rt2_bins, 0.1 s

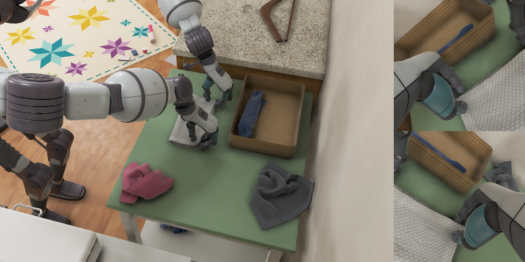R 805 -19 34, -20 -1 -98, 98 1 -20, 15, tips 22 41 153, 30 76 154, 6 76 155. L 815 184 33, -21 3 -98, -97 12 21, 20, tips 21 -38 153, 30 -78 155, 5 -78 155. Camera 1004 -855 1079, -16 63 -76, 97 23 -1

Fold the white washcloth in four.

0 129 128 132 128 128 128 210 128 128 128 128 128 128 128 128 128 129 128 132 128 128 128 202 128 128 128 128 128 128 128 128 128
